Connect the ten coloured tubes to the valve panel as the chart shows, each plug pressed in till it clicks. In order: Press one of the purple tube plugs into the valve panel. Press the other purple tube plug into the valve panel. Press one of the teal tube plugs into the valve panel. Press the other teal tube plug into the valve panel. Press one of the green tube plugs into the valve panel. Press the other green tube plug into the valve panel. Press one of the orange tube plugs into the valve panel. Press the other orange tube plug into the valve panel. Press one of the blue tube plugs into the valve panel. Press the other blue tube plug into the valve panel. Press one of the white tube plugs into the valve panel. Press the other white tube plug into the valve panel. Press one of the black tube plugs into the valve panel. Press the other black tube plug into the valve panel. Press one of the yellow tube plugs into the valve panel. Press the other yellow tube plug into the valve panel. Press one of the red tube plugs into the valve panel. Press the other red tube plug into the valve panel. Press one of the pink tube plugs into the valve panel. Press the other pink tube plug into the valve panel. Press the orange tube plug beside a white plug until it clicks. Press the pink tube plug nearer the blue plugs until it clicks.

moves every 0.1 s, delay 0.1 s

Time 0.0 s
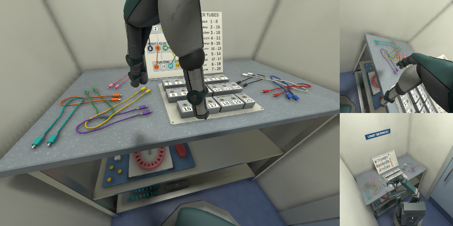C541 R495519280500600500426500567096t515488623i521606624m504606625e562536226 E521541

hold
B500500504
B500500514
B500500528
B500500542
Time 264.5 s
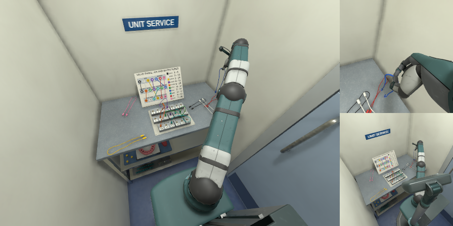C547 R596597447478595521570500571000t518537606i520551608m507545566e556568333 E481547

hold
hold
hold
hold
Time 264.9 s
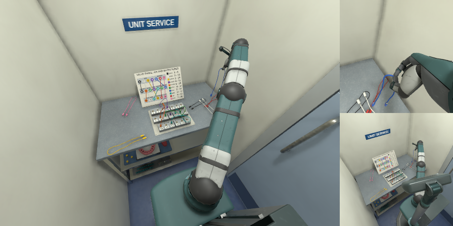C547 R596597447478595521570500571000t518537606i520551608m507545566e556568333 E481547

hold
hold
hold
hold
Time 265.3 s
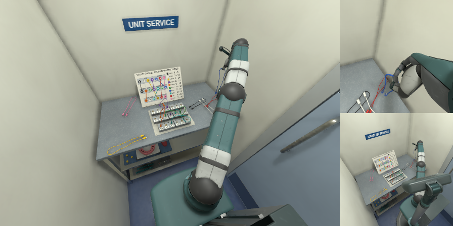C547 R596597447478595521570500571000t518537606i520551608m507545566e556568333 E481547

hold
hold
hold
hold
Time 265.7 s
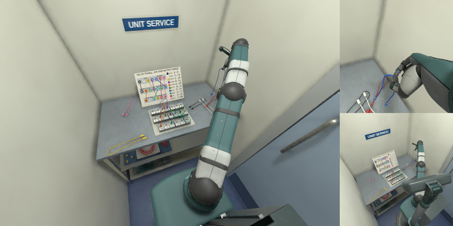C547 R596597447478595521570500571000t518537606i520551608m507545566e556568333 E481547

hold
hold
hold
hold
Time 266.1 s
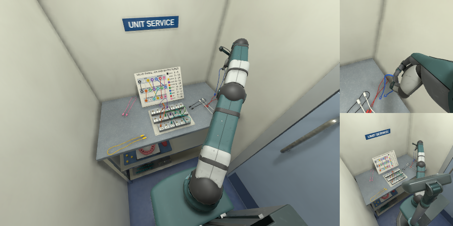C547 R596597447478595521570500571000t518537606i520551608m507545566e556568333 E481547

hold
hold
hold
hold
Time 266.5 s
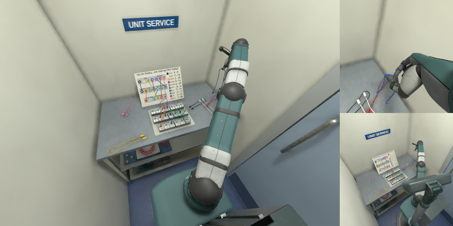C547 R596597447478595521570500571000t518537606i520551608m507545566e556568333 E481547

hold
hold
hold
hold
